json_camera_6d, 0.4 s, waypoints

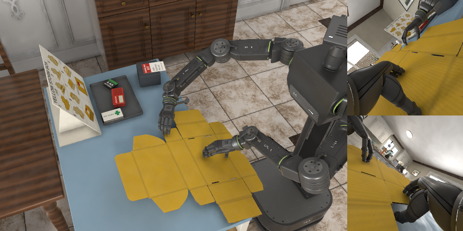R -23 68 1545, -8 98 18, -13 17 -98, 48, tips 13 9 104, 18 70 106, 3 70 105, -10 70 102, -24 72 92. L 181 166 1478, -26 64 73, 96 22 15, 81, tips 12 11 103, 18 -89 104, 3 -90 105, -11 -90 102, -24 -88 86. Base. Camera 2046, -1 -67 -74
{"right": {"position": [-0.023, 0.068, 1.545], "rotation": [0.988, 0.105, -0.111, -0.128, 0.172, -0.977], "gripper": 0.048, "thumb": [0.013, 0.009, 0.104], "index": [0.018, 0.070, 0.106], "middle": [0.003, 0.070, 0.105], "ring": [-0.010, 0.070, 0.102], "little": [-0.024, 0.072, 0.092]}, "left": {"position": [0.181, 0.166, 1.478], "rotation": [0.062, -0.740, 0.670, 0.964, 0.218, 0.151], "gripper": 0.081, "thumb": [0.012, 0.011, 0.103], "index": [0.018, -0.089, 0.104], "middle": [0.003, -0.090, 0.105], "ring": [-0.011, -0.090, 0.102], "little": [-0.024, -0.088, 0.086]}, "base": [0.000, 0.000, 0.000]}

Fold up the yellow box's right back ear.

{"right": {"position": [-0.013, 0.082, 1.533], "rotation": [0.988, 0.107, -0.113, -0.130, 0.173, -0.976], "gripper": 0.049, "thumb": [0.013, 0.009, 0.104], "index": [0.018, 0.069, 0.106], "middle": [0.003, 0.070, 0.105], "ring": [-0.010, 0.071, 0.102], "little": [-0.023, 0.072, 0.092]}, "left": {"position": [0.180, 0.170, 1.481], "rotation": [0.062, -0.739, 0.671, 0.983, 0.162, 0.087], "gripper": 0.080, "thumb": [0.013, 0.011, 0.103], "index": [0.018, -0.089, 0.104], "middle": [0.003, -0.090, 0.105], "ring": [-0.011, -0.090, 0.102], "little": [-0.024, -0.088, 0.086]}, "base": [0.000, 0.000, 0.000]}
